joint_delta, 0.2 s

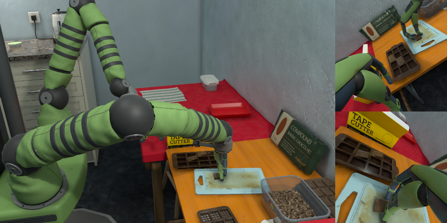R joints 24 52 37 93 -33 28 -48, 688 -126 23, 6 -3 -100, 38 92 -1, 21, tips 14 18 147, 24 60 144, 6 48 143. L joints -20 21 11 142 -107 36 120, 451 68 97, 0 0 -100, -100 6 0, 39, tips 16 -2 145, 15 -79 143, 6 -34 81. Torso joints 270. Camera 373 -1097 718, 12 91 -40, 99 -14 -4

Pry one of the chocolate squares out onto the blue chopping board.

R500500500500500500500504t500499500i500503500m500503500 L500500500500500500500501t500500500i500500500m500500500
